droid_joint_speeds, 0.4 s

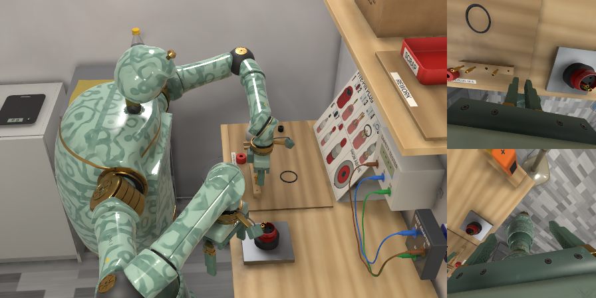R joints 135 77 -97 128 -117 137 -147, 334 -334 312, 0 0 -100, -50 -87 0, 110. L joints 104 36 -104 117 117 -93 108, 415 127 117, -1 0 -100, -1 -100 0, 14. Torso joints 306. Base. Camera 386 -1090 1216, -6 78 -63, 100 6 -2

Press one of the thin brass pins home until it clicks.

[0.00, 0.00, 0.00, 0.00, 0.00, 0.00, 0.00, 0.00, 0.10, -0.67, -0.04, -0.43, 0.15, 0.12, 0.73, 0.87, 0.000, 0.000, 0.000, 0.000]
